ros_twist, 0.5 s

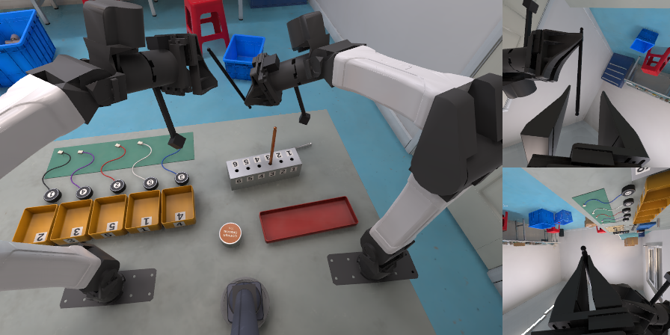R 423 -41 201, 24 85 -46, -97 21 -13, 7. L 381 56 291, 72 -59 -36, 52 81 -27, 49. Camera -88 -6 635, 58 -5 -81, -8 -100 0

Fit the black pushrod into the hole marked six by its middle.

right_twist: {linear: {x: -0.018, y: 0.022, z: 0.013}, angular: {x: 0.15, y: 0.00, z: -0.05}}
right_gripper: {position: 0.000}
left_twist: {linear: {x: -0.007, y: -0.027, z: 0.014}, angular: {x: -0.07, y: -0.12, z: -0.04}}
left_gripper: {position: 0.049}
